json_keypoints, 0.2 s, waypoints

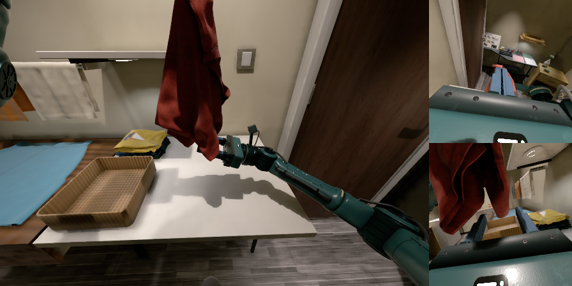R 497 27 198, 7 96 28, 100 -7 0, 63. L 466 50 627, 3 -98 -22, -100 -3 1, 2. Base. Head -1 31. Camera 119 -2 427, 85 -2 -52, -2 -100 0
{"right": {"points": [489.3, -88.4, 164.7, 455.7, 29.4, 198.1, 538.8, 23.7, 197.9]}, "left": {"points": [461.7, 167.1, 652.6, 454.7, 49.6, 626.8, 476.4, 50.4, 626.7]}, "base": [0.0, 0.0, 0.000], "head": [-0.020, 0.548]}

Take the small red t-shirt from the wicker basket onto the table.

{"right": {"points": [490.5, -73.5, 165.8, 454.5, 44.6, 199.1, 542.6, 38.5, 198.9]}, "left": {"points": [460.3, 167.1, 652.4, 455.2, 49.5, 627.0, 475.6, 50.4, 626.9]}, "base": [-0.2, 0.1, 0.001]}
